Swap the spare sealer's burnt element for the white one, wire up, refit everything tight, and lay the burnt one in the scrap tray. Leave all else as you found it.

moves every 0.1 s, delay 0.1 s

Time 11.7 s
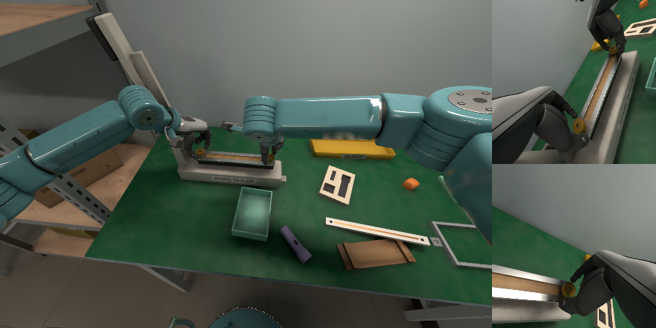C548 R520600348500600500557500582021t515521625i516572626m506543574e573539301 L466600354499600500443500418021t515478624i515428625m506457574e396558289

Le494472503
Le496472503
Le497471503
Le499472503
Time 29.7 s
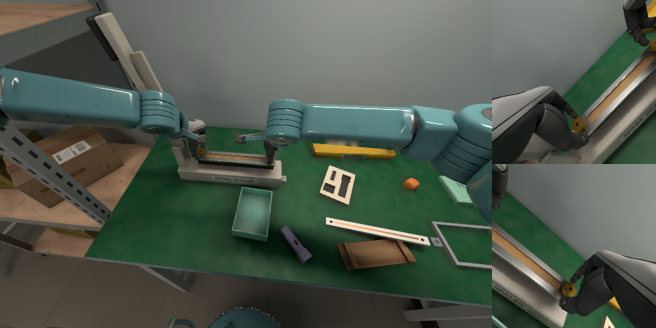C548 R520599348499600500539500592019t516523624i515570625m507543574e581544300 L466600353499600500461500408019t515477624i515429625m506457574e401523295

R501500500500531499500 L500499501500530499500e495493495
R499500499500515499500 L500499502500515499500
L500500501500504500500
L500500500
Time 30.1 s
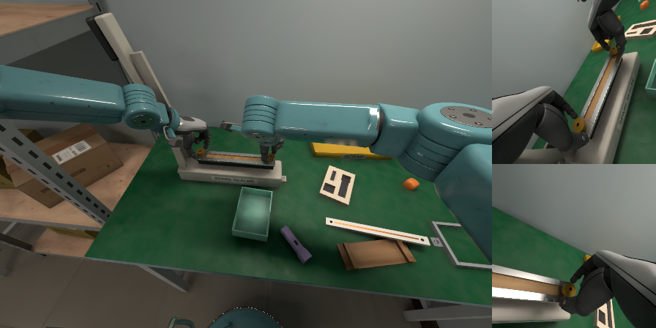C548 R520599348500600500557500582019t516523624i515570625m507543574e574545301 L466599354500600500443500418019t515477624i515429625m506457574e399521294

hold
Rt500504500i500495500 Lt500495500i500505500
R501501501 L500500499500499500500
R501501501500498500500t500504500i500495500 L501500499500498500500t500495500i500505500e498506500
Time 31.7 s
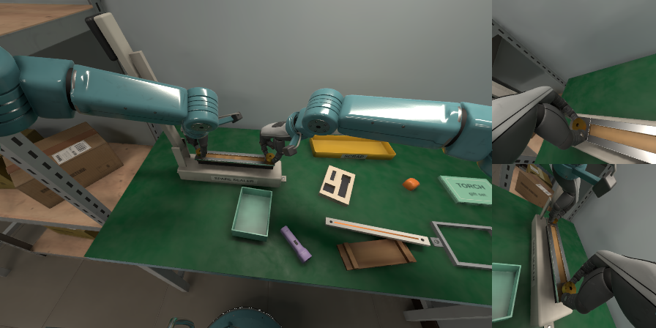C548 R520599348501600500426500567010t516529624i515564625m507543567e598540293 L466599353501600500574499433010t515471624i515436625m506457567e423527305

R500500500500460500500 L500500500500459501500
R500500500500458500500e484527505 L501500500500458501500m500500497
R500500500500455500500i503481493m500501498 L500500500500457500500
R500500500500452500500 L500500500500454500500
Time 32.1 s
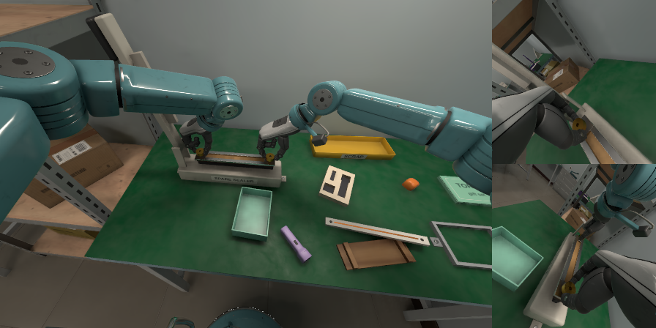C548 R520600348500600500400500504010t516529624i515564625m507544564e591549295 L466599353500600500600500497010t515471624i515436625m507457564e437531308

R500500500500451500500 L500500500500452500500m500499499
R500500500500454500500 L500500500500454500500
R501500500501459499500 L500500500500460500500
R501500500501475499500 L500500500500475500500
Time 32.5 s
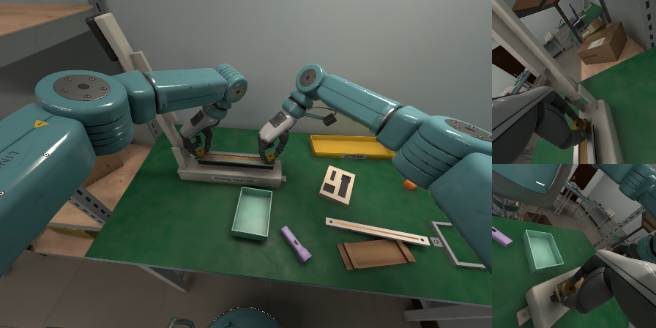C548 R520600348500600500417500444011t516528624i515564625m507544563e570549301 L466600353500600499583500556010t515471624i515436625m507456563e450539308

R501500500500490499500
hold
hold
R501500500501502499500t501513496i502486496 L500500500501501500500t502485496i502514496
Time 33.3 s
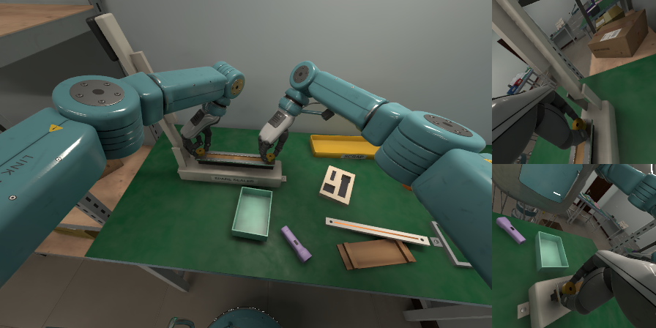C548 R520600348501600500414501449013t515527624i515566625m507544563e570549301 L466599353500600500586500551013t516472624i515433625m507456563e450538308

R500500501500531500500t501498500i500502500e542503492 L499500501500530500500t499502500i500499500
R500500501500542500500t500497500i500502500 L500499501500542500500t499504500i500497500
R501500500500550500500t500498500i500502499 L500500500500550500500
R500499499500549501500 L500500499500549500500m500501503e468480497
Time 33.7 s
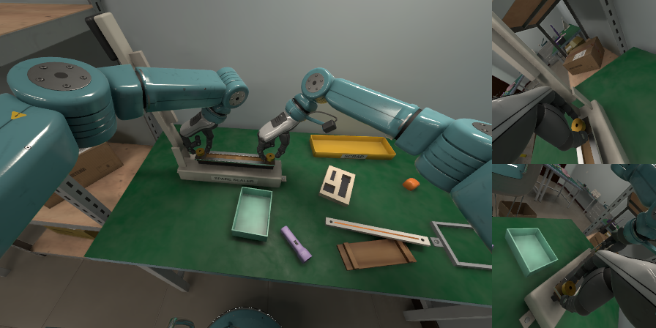C548 R520600348502600500400502504017t516524624i515569625m507544563e589549296 L466599354500600500600500496018t515476624i515431625m507456563e438532308

R499499499501545501500 L500500499500544500500m500500506
R499500500501542501500m500500501 L500500500500541500500i500499500m500500506
R500500500500541501500i500501501m500499505 L500500500500540500500m500500506
R500499500500541501500t500499501m500500506 L500500499500541500500m500500505e468490491
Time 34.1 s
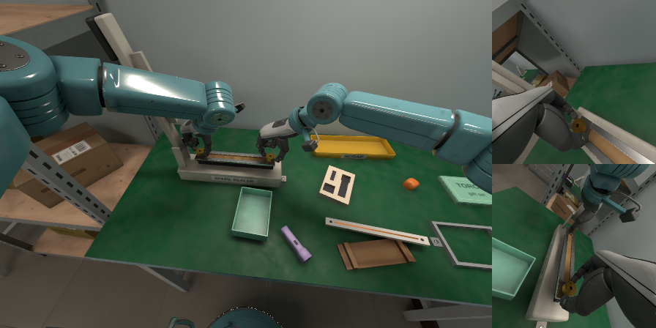C548 R520600348501600500421501562018t516524624i515569625m507544565e598545293 L466599354500600500578500438019t515477624i515429626m507456570e425526306

R500500500500544501500m500500506 L500500500499543500500m500501503
R499500501500548501500m499500506 L500500500499547500500m500500502e463493486
R499500501500552500500m499500502 L500500500500550499500
R499499501500555500500m500500502 L500500500500553499500m500500501e459498480
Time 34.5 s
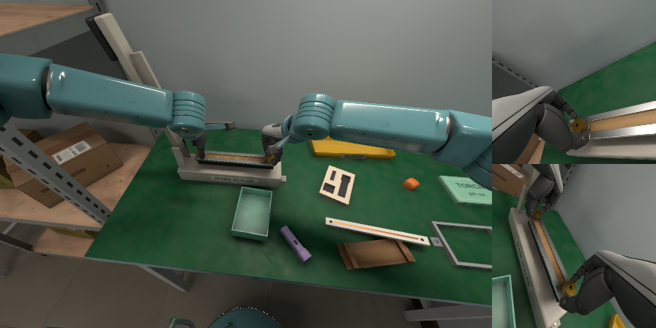C548 R520600348500600499488501599019t515523625i515570625m506544572e593545295 L466599353500600500511500401019t515477624i515429626m507457573e410523300

R500499501501552500500m500500502 L499500500500551499500
R500500501501546500500 L499500500500545500500e478497486
R500501500500540500500 L500500500499539500500e491490492
R500500499499531499500m500500501 L501500501500530499500
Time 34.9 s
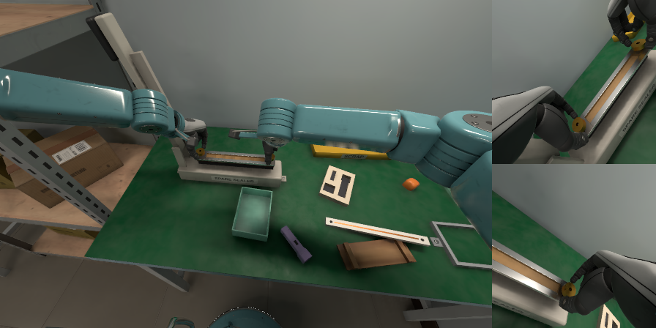C548 R520599348499600500545500589019t515523625i515570625m506543574e578547300 L466600353499600499455499411019t515477624i515429626m507457574e400521294

R500500499499516499500 L500499502501516499500
R500500500
hold
R500500500500500500500
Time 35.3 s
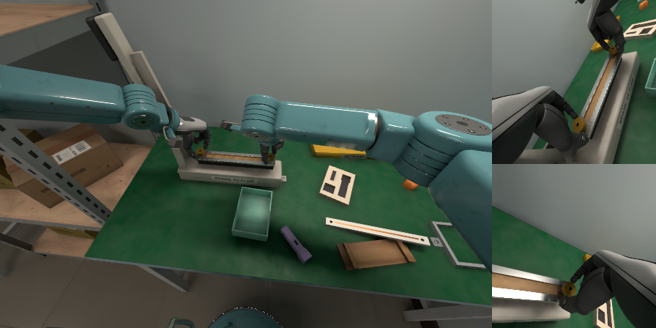C548 R520599348500600499557501582019t515523625i515570625m506543574e574548301 L466599354500600500443500418019t515477624i515429626m507457574e399521293

R500500500
Rt500506500i500495500 Lt500495500i500506500
R500500500500499500500 L500500500499499500500
R500500501500498500500t500506500i500495500 L501500500499498500500i500506500e499503500
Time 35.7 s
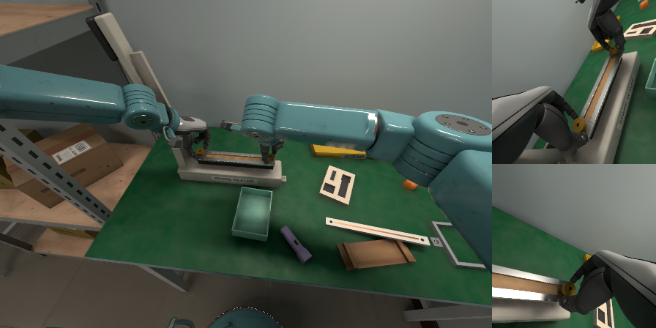C548 R520599348500600499557501582013t516527625i515567626m506543574e574548301 L466599354500600500444500417014t515474624i515433626m507457574e400521294

R500500501500496500500t500506500 L501500500500496500500t500501500i500506500e498506500
R500500500500492500500t500507498i501493498m500500499 L500500500500493500500t501494498i501507498e498506500
R500501500500487500500t501514495i502487496m500500497 L500501499500487500500t501486497i502513496m500500497
R500501500500477500500t502520493i503480494 L500501499500477500500t502480494i503519493
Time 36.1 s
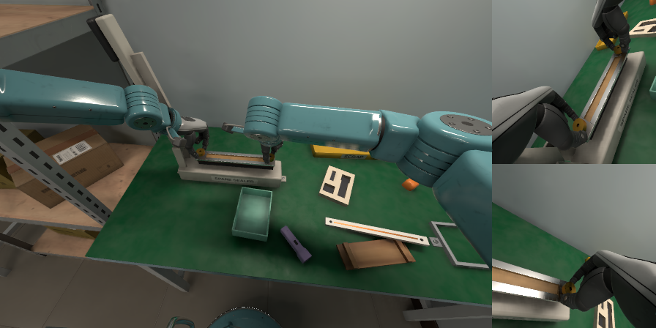C548 R520600348500600499543501590010t516529624i515565625m506543572e577547300 L466600353500600500457500410010t515472624i515436625m507457572e399523294

R500500500500463500500i503482494m500500497 L500500499500463500500m500500497
R500500500500453501500i503482494m500500497e539493489 L500500500500453500500t502481494i503520493m500500497e524500515
R500500500500450501500m500500497 L500500500500449501500m500500497
R500500500500450500500m500500497 L500500500500449501500m500500497
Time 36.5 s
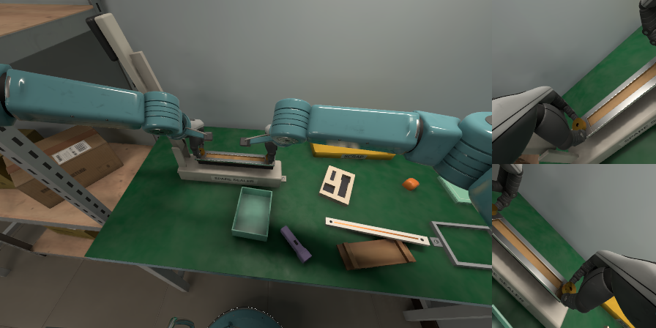C548 R520599348501600499478501597010t516529624i516564625m506544569e591545296 L466599353500600500523499403010t515471624i515436625m507457569e407524299

R500500500500450500500 L500500500500450500500e539503517
R500500500500452501500m500500497e515492493 L500500500500452500500t503481494m500500497
R500500500500456501500 L500500500500456501500
R500500500500458500500m500500497 L500500500500458501500m500500497e535505509
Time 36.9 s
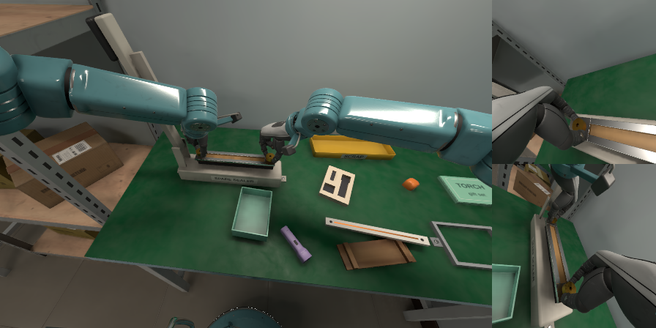C548 R520599348500600500427500568010t516529624i516565625m506544566e598543293 L466599354500600500574500433010t514471624i515436625m507457566e423526305

R500500500500458500500 L500500500500459500500
R500500500500458500500 L500500500500459500500e532509506
R500500500500456500500m500501498 L500500500500457500500i503519493m500499498
R500500500500452500500 L500500500500453501500
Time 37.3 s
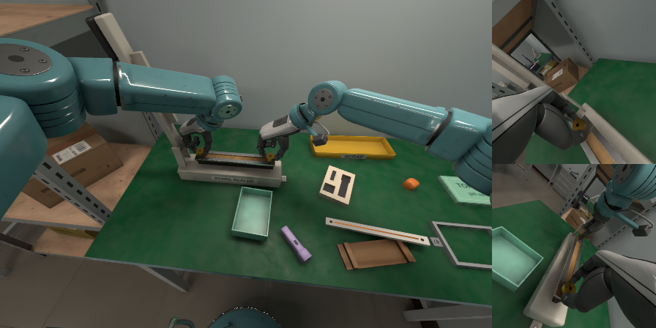C548 R520599348500600500401500513010t516529624i516565625m507544564e592548295 L466599353501600500599499488010t515471624i515436625m507456564e437530308

R500501500500451500500 L500500500500452500500
R500500500500453500500 L501500501500455500500
R500500500501459499500 L500500500500460500500
R500500500501475499500 L500500500500475500500
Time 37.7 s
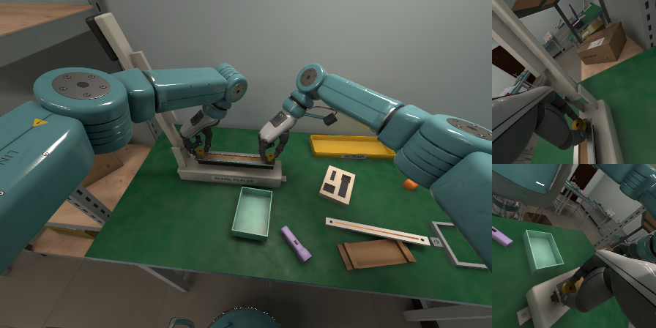C548 R520599348500600500414500449010t516529624i516565625m506545562e570548301 L466599353500600500585500552010t515471624i515436625m507456563e450538308

R500500500500490499500
hold
hold
R500500500501502499500t501515496i502486496 L500500501501501500500t502486496i503515495
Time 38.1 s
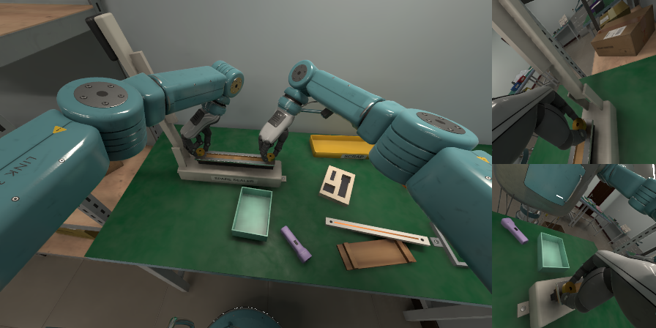C548 R520599348500600500419500442010t516529624i516564625m506545562e565547302 L466599353500600500581500558010t515471624i515436625m507456563e452540308

R500500500501503500500t500505499i500495499 L500500501501503501500t501495499i501505499
R500500500500506500500t500499500i500501500 L500500501500506500500t500501500i500499500
R500500500500511500500t500499500i500501500e518500498 L500500501500511500500t500502500e493492501
R500500500500520500500t500499500i500502500 L499500500500520500500t500502500i500499500
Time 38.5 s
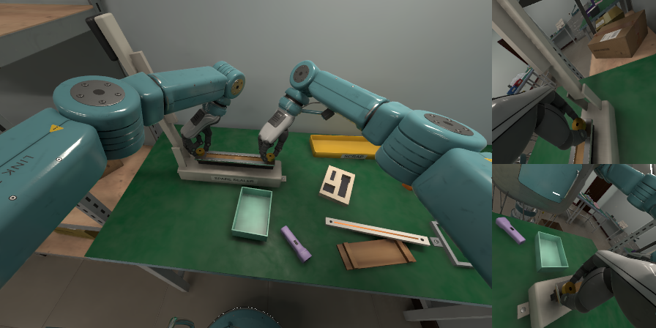C548 R520599348501600500412501452014t516527625i516566625m506545562e570548301 L466599354500600500588500548013t515473624i515433626m507456563e450538308

R501500500500530500500t500499500i500502500 L500500500500530500500t500503500i500499500
R501501500500542500500t501497500i500504500e550501487 L500500500500542500500t500504500i500497500
R500500500500550500500 L500500500500550500500
R500499500500549501500t500497500i500502500m500500502 L500500499500548500500t500502500i500498500m500501503e468480497
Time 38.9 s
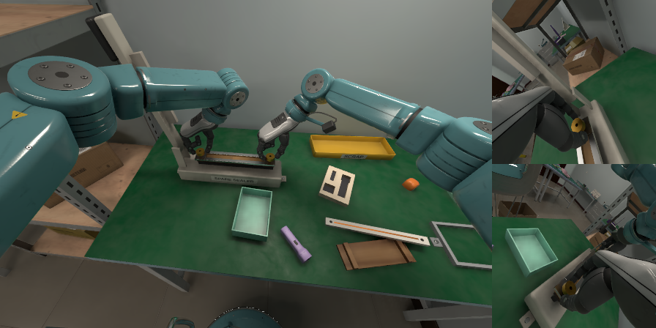C548 R520600348502600500401502513018t516524625i516570625m506545562e589548296 L466600354500600500599500487018t515477624i515430626m507456563e438531308

R500499500501545501500m500499506 L500500499500544500500m500501506
R500500500500542501500i499500500m500500507 L500500500499541500500i500499500m499501509
R499500499500541501500m500500506 L500500500499541500500e470489493
R499500499500541501500t499500500m500500506 L500500500500541499500m500500502
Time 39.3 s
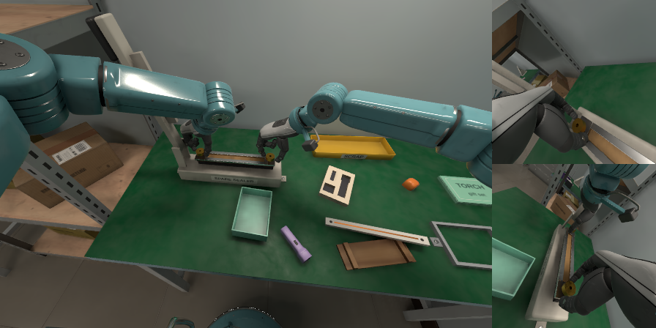C548 R520600348501600500426501567019t516523625i515570625m507544570e598542293 L466599354500600500573500432019t515477624i515429626m506457571e426525306

R499499500500544501500m500499504 L500500500500543499500m500500502e466491489
R499500501500548500500m500500503 L500500500500546500500m500500502
R499499501500552500500 L499500500500550500500e460496483
R500499501500555500500 L499500500499553499500m500499502
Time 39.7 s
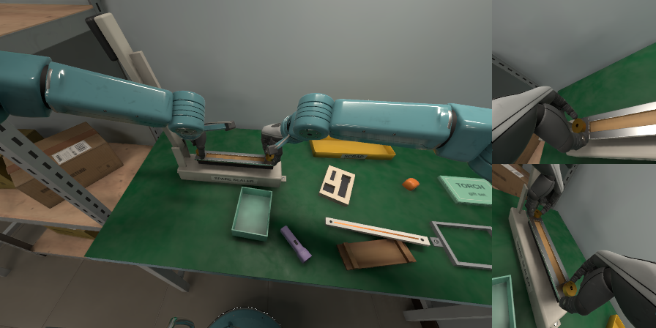C548 R520599348500600499478501598019t515523625i515570625m507544573e592541296 L466599354500600500521500402019t515477624i515429626m506457573e410522300

R500499501501552500500 L499500500500551499500e467500482
R500500501501546500500 L500500500500545500500
R500501500500540500500 L500500500499540500500e490492492
R500501499499531499500 L500500501500530499500
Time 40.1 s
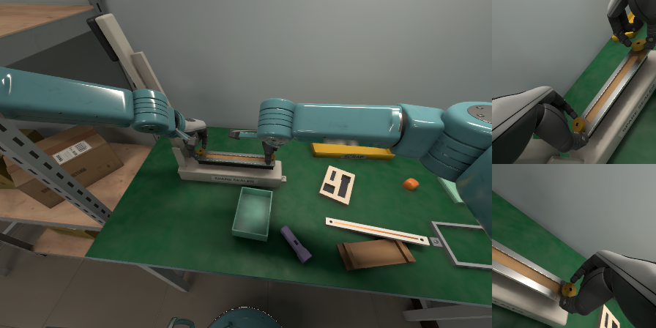C548 R520599348499600500545500589019t515523625i515570625m507544574e578544301 L466600353499600499455499411019t515477624i515429626m506457574e401521294

R500500500500516499500 L500499502501515499500e499494499
hold
L501499500500501500500
hold
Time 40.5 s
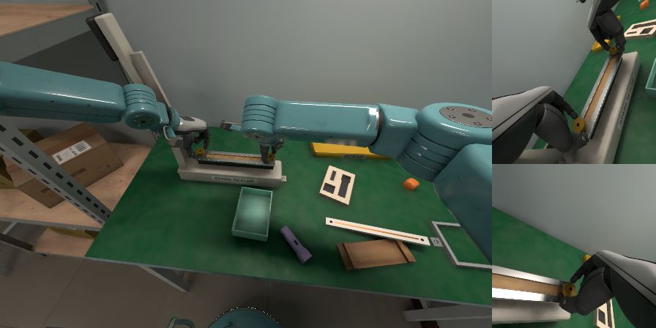C548 R520599348500600500557500582019t515523625i515570625m507544574e574545301 L466599354500600500443500418019t515477624i515429626m506457574e400519294

hold
hold
Rt500506500i500495500 L500501500500499500500t500496501i500506500
R500500500500499500500 L500501500500498500500e497505499
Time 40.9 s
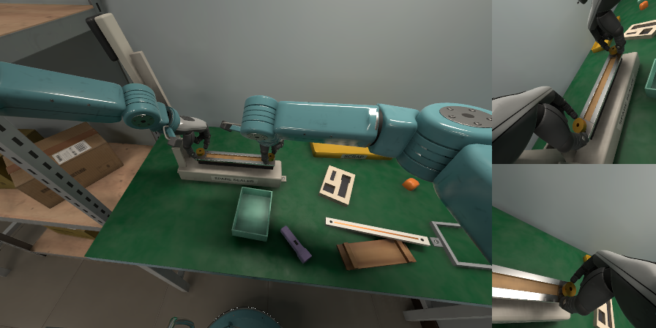C548 R520599348500600500557500582018t515524625i515570625m507544574e574545301 L466599354500600500443500418018t515476624i515430626m506457574e400520294

R500500500500497500500t500506500i500495500 L500500499500497500500t500496500i500507500e497508500
R500500500500495500500t500501500i500494500 L500500499500495500500t500494500i501507500e497508500
R501500500500489500500t500507498i501493498 L500500500500489500500t500496499i501505499
R500500500499482500500t501515496i502486496m500500497 L500501500500482500500t501489497i502512496m500500498
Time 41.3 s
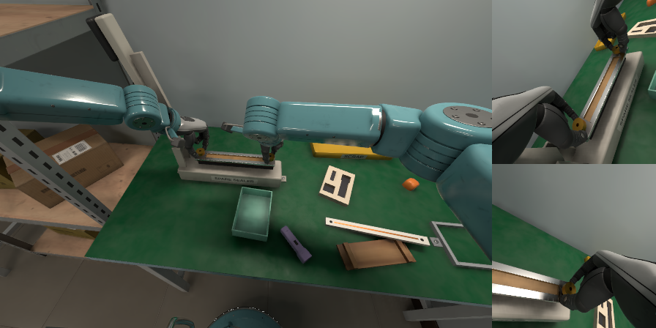C548 R520599348500600500549500587012t515527625i515565626m507544574e576544301 L466599353500600500451500413012t515473625i515435626m506456574e399522294

R500500500499469500500t501521493i503481493 L500501500500469501500t502482494i503518493m500500497
R500500500500456500500m500500497e537494490 L500500500500456500500t503480494i503520493m500500497e520501513
R501500499500450501500t501521493i503481493m500500497 L501499500500450500500m500500497
R500500499500449501500t501520494m500500497 L501499500500449500500m500500497
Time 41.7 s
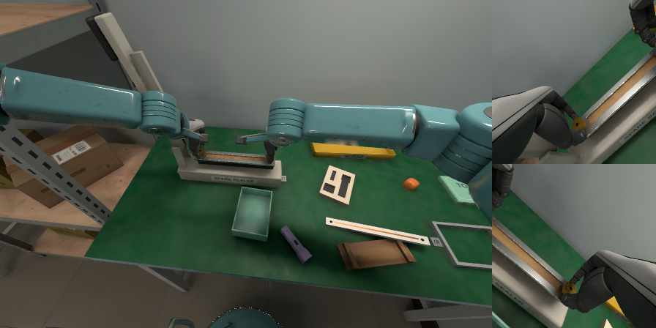C548 R520599348501600499485501599010t516530624i515565625m507544570e590542297 L466599353500600499515499401010t515472624i516436625m507456570e406523298

R500500500500450501500m500500497e527496487 L500500500500450500500m500500497e539501518
R500500500500451500500e518491491 L500500500500451500500m500500497
R500500500500455500500m500500497 L501500500500454500500
R500500500500459501500 L501500500500458500500m500500497
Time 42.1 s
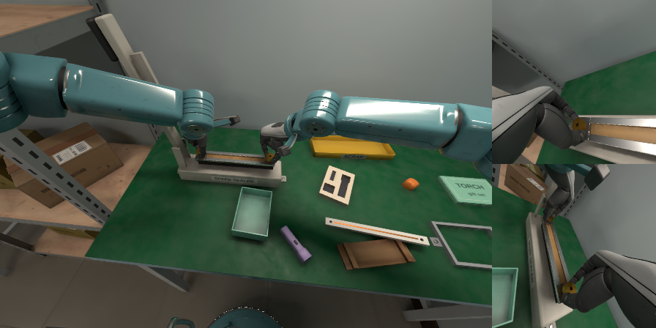C548 R520600348501600500426501567010t515530624i515565625m507544566e598541293 L466600354501600500575500433010t514472624i516436625m507456567e422525305

R500500500500460501500 L501500500500460501500e535505508
R500500500500459500500m500500497 L500500500500459500500m500500497
R500500500500457499500 L501499500500458500500
R500500500500454500500 L500500500499455500500e533515504
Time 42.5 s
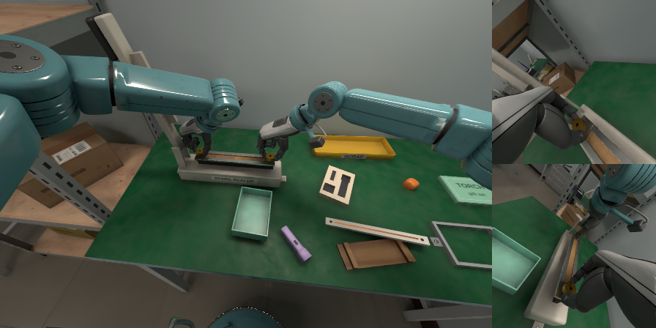C548 R520599348501600500401501513010t516530624i515565625m507544563e593546295 L466599353500600500599500488010t514472624i516436625m507456564e435529308

R500500500500451500500 L501500501500452500500t504481494i502518494m500499499
R500500500500451500500 L501500501500452500500
R500501501500454500500 L500500500500455500500
R500500500500466500500 L500500500500467500500
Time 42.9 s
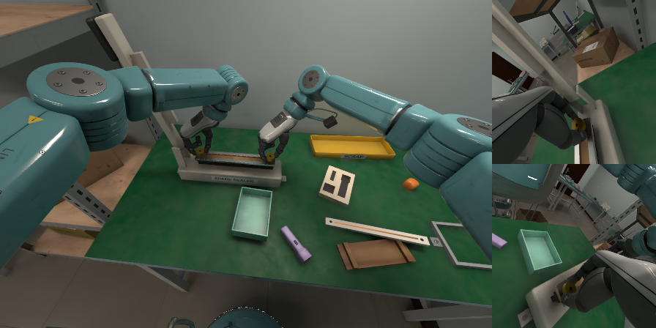C548 R520600348499600500414499448010t516529624i515565625m507544563e573548301 L466600353500600500585500553011t515471624i515436625m507455563e449537308

R499500500501484499500 L500500500500485500500
hold
R500500500 L500500500501500500500
hold
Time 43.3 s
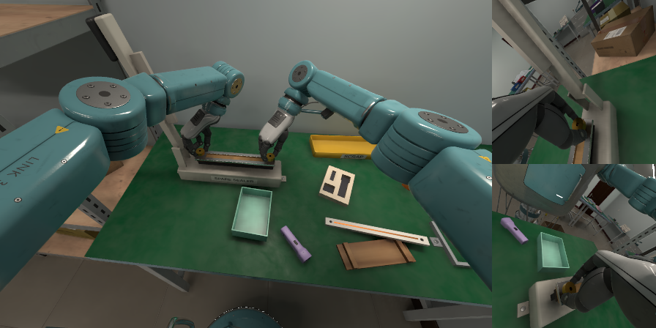C548 R520600348500600500419500442010t516529624i515564625m507544563e566547302 L466600353500600500581500559011t516471624i515436625m507455563e452539308

hold
Rt501519494i503482495m500501500
R500500500500501499500t500509498i501491498 L500500501500501500500t501491498i501509498
R500500500500503499500t500499500i500500499m500499500 L500500501500503500500t500501500i500499500
R500500500500506500500i500501500m500499500 L500500501500506500500
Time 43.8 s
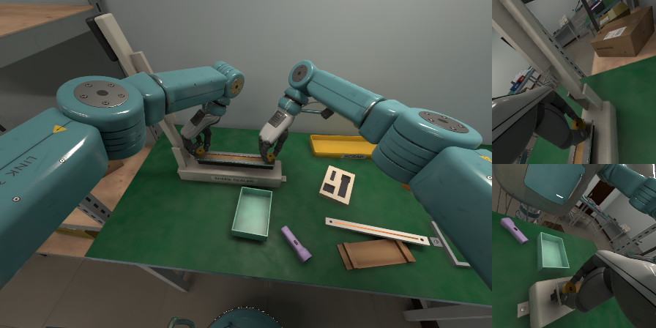C548 R520599348500600500418500443012t515528625i515565625m507545563e566547302 L466600353500600500582500557012t515472624i515434626m507455563e452539308

R500500501501511500500t500499500i500502500 L500499501500511500500t500502500i500499500
R500500501501520499500t500499500i500502500 L500499500500520500500t500502500i500499500e486488502
R501501500500531499500t500498500i500503500 L499500500500530500500t500503500i500498500
R501501500500542500500t500495499i500505500m500500505e551499487 L500500500500542500500t500504500i500496499m500499503
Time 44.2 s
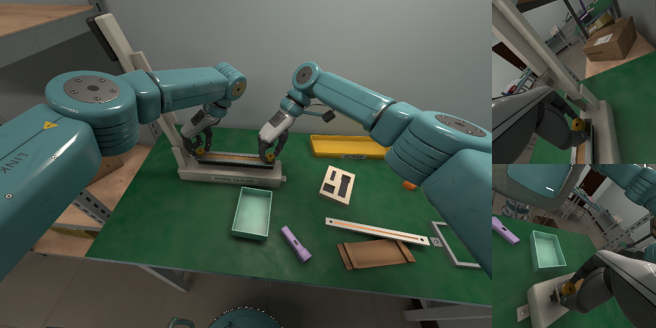C548 R520600348501600500405501469015t515526625i515568625m507544563e579549300 L466600354500600500595500532015t515474624i515432626m507455563e446535308

R501500500500550501500t500497499i500503500m500499506 L500500500500550500500m500500506
R500499500500549501500t500498500m500500506 L500499499499548500500i500498500e469479497
R499499500501545501500m499500506 L500500499499544500500m500500506
R500499500501542501500m499500505 L500500500500541500500
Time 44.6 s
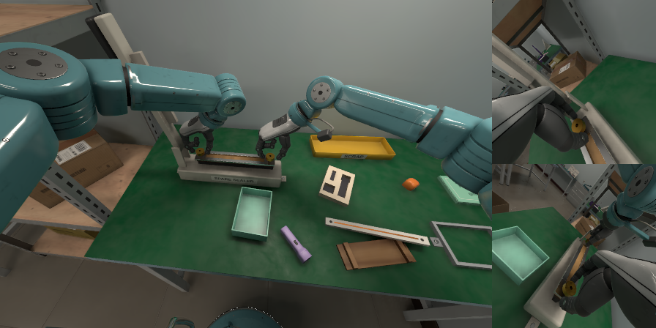C548 R520599348501600500407501536019t515522624i515571625m507543570e595544294 L466599354499600500593500464020t515477624i515429626m507455569e433527307

R500500499500540501500m500500502 L500500500500540499500
R500500499499540501500m500500502 L500500500500539499500m499500502e469488491
R499500500499543500500m500501502 L500500500500541500500
R499500501500547500500 L500500500500546500500
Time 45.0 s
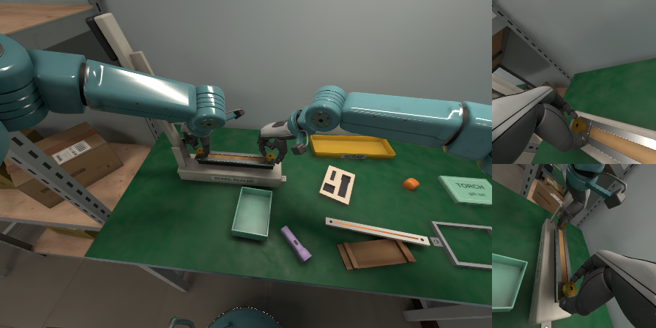C548 R520600347501600499443501582020t515522625i515571625m506543573e597540294 L466599354500600500556500417020t515477624i515429626m506455572e420522304

R499500501501551500500 L500500500499550500500m500501501e458497483
R500499501501554500500 L499501500499553500500
R500499501501553500500 L499500500500552499500m500501501e466500482
R500500501500546500500 L499500500500545499500
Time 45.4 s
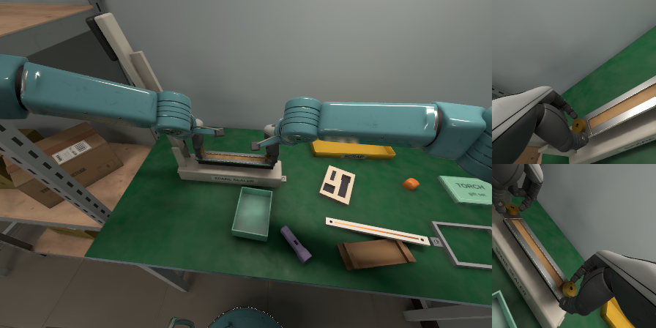C548 R520599348500600499506501600020t515522625i515571625m506544574e585542299 L466599353499600499493499400020t515477624i515429626m506456573e404522296

R500500500500540500500 L500500500500539499500m500500501e489490491
R501500500500532500500 L500500501500531499500
R500500500500518499500 L500498502500517500500
L500500501500506500500
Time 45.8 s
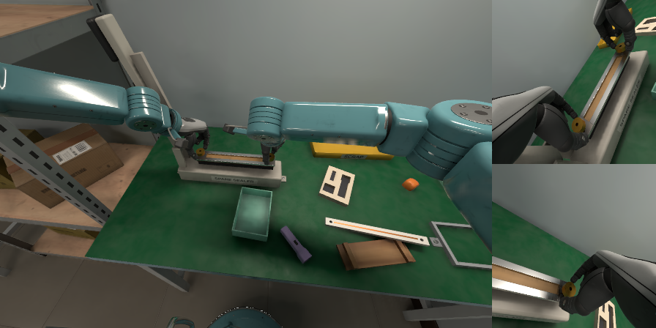C548 R520600348499600500555500583020t515522625i515571625m506544574e574544301 L466600354500600500445500417020t515477624i515429626m506456574e401519294

hold
hold
Rt500506500i500497501 L500500499500499500500t500496500i500506500
R500500500500499500500i500496501 L500501499500498500500t500495500e499503500
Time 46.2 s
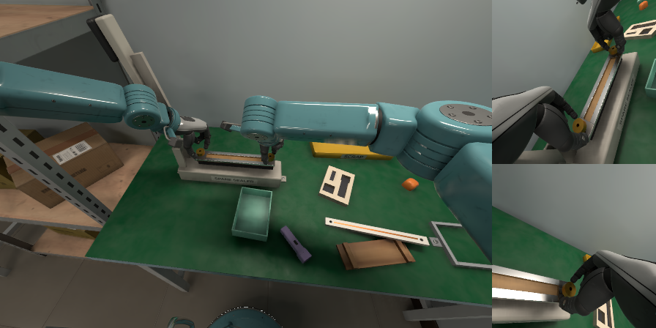C548 R520600348500600500557500582020t515522625i515571625m506544574e573544301 L466600354500600500443500418019t515477624i515429626m506456574e401520294

R500500500500497501500t500506500i500495500 L500501500500497500500i500507500e498506500
R500500500500494501500t500505500i500493500 L500500500500495500500t500496500i501507500e499502500
R500500500500489500500t500500499i500493500 L500500500500489500500t500497499i501505498e502502501
R500500500500482499500t500505498i501494498 L500500500500482500500t501490497i502512496m500500498
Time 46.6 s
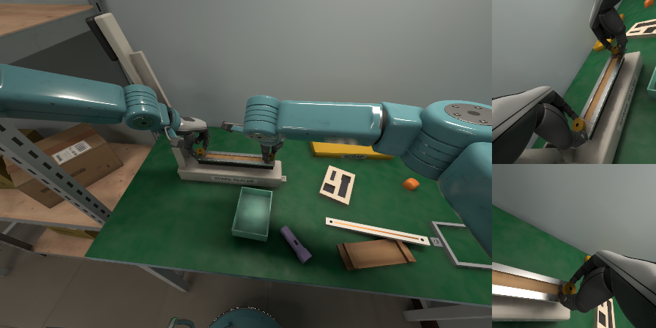C548 R520599348499600500551500586012t515528625i515566626m506544574e576543301 L466599353500600500448500414013t515473625i515435626m506456574e400520294

R500500500500469500500t501513496i502488495m500500497 L500501499500468500500t502483495i503518494m500500497
R500501499500456500500t501520494i503482493e538495490 L500500500500456500500t503481494i503519493e520501512
R500500499500450501500t502520494i503481494m500500497 L500499500500450500500t502482495m500500497
R500500499499449501500m500500497 L500499500500449500500m500500497e537499518
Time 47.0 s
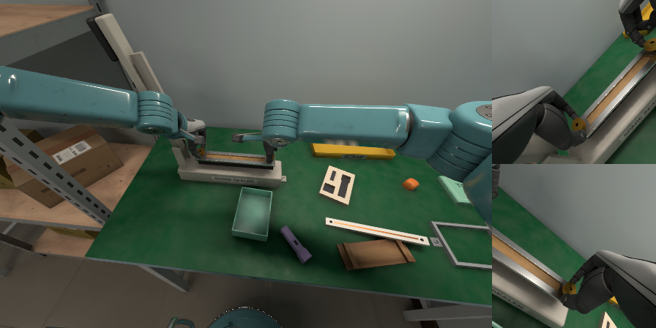C548 R520600348501600500503500600010t515529624i515565625m506544572e590542297 L466599354500600500497500400010t515472624i516436625m506456571e407521298

R500500500499450500500i503481494m500500497 L500499500500450501500t503482495m500500497
R500500499500452500500m500500497e517493492 L500499499500451501500i502518494m500500497
R500500500500455501500m500500497 L501500499500455500500
R500500500500458501500 L501500500500458500500m500500497e535507510
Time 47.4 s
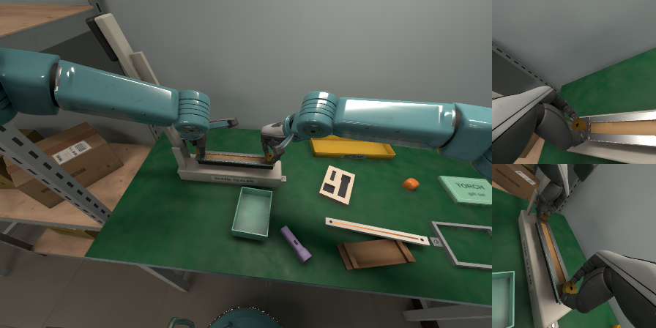C548 R520599348501600499437501578010t516530624i515565625m506544568e598540293 L466599353500600500563500423011t514472624i516437625m506456568e423524305

R500500500500460500500t501518494m500500497 L500499500500460501500
R499500500500460500500 L501499500500460501500m500500497
R499500500500459500500m500500497e481526506 L501500500500460500500
R500500500500455500500 L500500500500457500500
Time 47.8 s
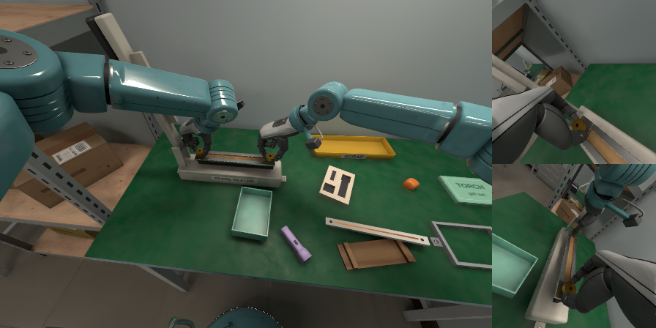C548 R520599348501600499405501530010t516529624i515565625m507544565e593546295 L466599354500600500596500472010t514472624i516436625m506456565e436528308

R500500500500451500500 L500500500500453500500t504482495m500499498
R500500500500451500500 L501500500500452500500
R500500500501453500500 L501500500500454500500
R500500499501465500500 L500500500500465500500
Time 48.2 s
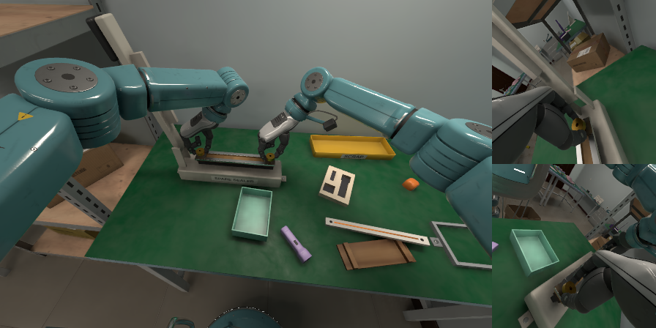C548 R520600348500600500411500455010t516529624i515564625m507544564e573549301 L466599353500600500589500546011t515471624i516436625m506455562e449537308

R500500499500482499500 L500500500500483500500
hold
R500500500
hold
